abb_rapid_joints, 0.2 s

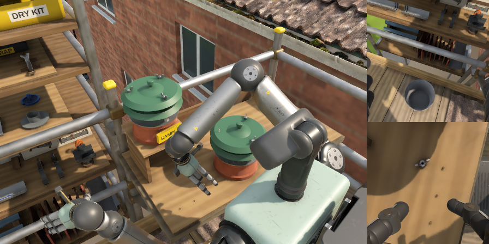R joints 133 -5 -122 107 -67 34 5, 442 -34 162, 5 -33 -94, -99 -11 -2, 45, tips 0 -32 145, 23 102 129, 0 31 147, -23 101 130. L joints 30 -4 28 131 7 -109 60, 571 402 240, 77 7 -64, 9 -100 0, 126, tips 0 76 145, 23 -74 146, 0 -74 147, -23 -74 146. Torso joints 642. Base. Camera -112 475 1052, 59 -51 -63, -67 -74 -4
T_ROB_R: MoveAbsJ [133.2,-5.5,-121.7,106.6,-66.5,34.2,4.7], vmax, fine, tool0;
T_ROB_R: g_MoveTo 45.0;
T_ROB_R: Set_thumb [0.0,-32.1,145.0];
T_ROB_R: Set_index [23.0,102.4,129.4];
T_ROB_R: Set_middle [0.0,30.7,146.6];
T_ROB_R: Set_ring [-23.0,101.2,130.5];
T_ROB_L: MoveAbsJ [29.8,-4.0,27.5,130.8,7.3,-108.8,59.5], vmax, fine, tool0;
T_ROB_L: g_MoveTo 126.1;
T_ROB_L: Set_thumb [0.0,76.0,144.9];
T_ROB_L: Set_index [23.0,-73.7,146.5];
T_ROB_L: Set_middle [0.0,-73.8,146.6];
T_ROB_L: Set_ring [-23.0,-74.0,146.5];
Set_torso [642.2];
Set_base [0.0,0.0,0.0];

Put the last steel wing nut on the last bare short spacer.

T_ROB_R: MoveAbsJ [130.1,-9.9,-126.5,108.3,-65.9,27.8,-0.9], vmax, fine, tool0;
T_ROB_R: g_MoveTo 45.3;
T_ROB_R: Set_thumb [0.0,-32.4,144.9];
T_ROB_R: Set_index [23.0,102.4,128.9];
T_ROB_R: Set_ring [-23.0,103.3,129.1];
T_ROB_L: Set_thumb [0.0,75.4,144.8];
T_ROB_L: Set_middle [0.0,-74.7,146.2];
T_ROB_L: Set_ring [-23.0,-73.7,146.5];
Set_base [0.0,-0.1,0.0];
